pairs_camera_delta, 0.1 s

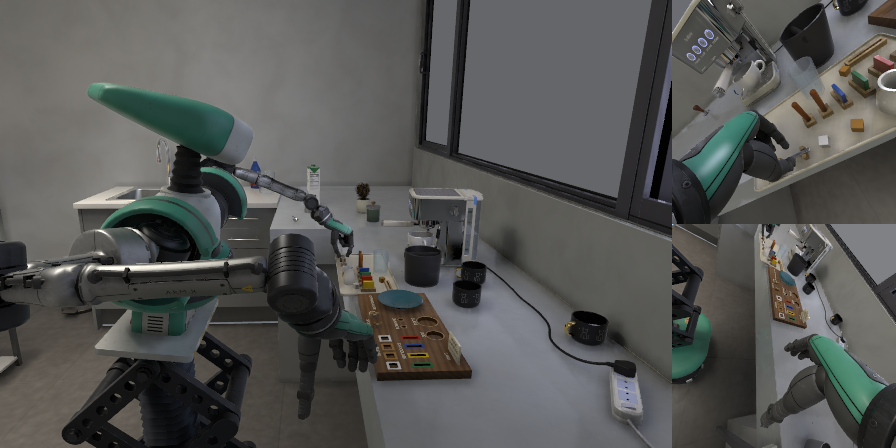R -12 213 583, -1 97 25, 45 -22 87, 96, tips 15 -12 123, 21 106 124, 4 106 125, -13 107 122, -28 104 102. L 26 107 1564, 5 97 26, -99 7 -10, 6, tips 15 -32 125, 16 -61 125, 7 -44 74, -10 -40 66, -22 -39 59. Base. Camera 1395, 1 -97 -25

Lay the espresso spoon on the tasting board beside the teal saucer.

R: position x=+0 y=+0 z=+0 thumb thumb_x=+0 thumb_y=+0 thumb_z=+0 index index_x=+0 index_y=+0 index_z=+0 ring ring_x=+0 ring_y=+0 ring_z=+0 | L: position x=+1 y=+6 z=-3 rotation rx=-0.1 ry=+0.0 rz=-0.1 grip=+1 thumb thumb_x=+0 thumb_y=+0 thumb_z=+0 index index_x=-1 index_y=+0 index_z=+0 middle middle_x=+0 middle_y=+0 middle_z=-1 ring ring_x=+0 ring_y=+0 ring_z=+0 little little_x=+0 little_y=+0 little_z=+0 | base forward=+0 left=+0 turn_left=+0.0
